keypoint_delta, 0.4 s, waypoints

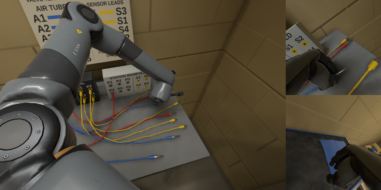R 541 333 -95, -1 100 0, 83 1 -55, 23, tips 17 27 123, 25 66 124, 6 66 125, -13 40 67. L 80 591 478, 9 100 2, 26 -1 -97, 8, tips 17 -36 123, 25 -60 124, 6 -60 124, -13 -40 60. Base. Head 35 48. Camera 609, 0 74 67, 100 0 0

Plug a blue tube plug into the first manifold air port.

R499499499505501498498501504t500500500i500500500m500501500r500500500 L499474502499500507504500491t503481493i499510497m500510496r500499497 B500500500 E495500
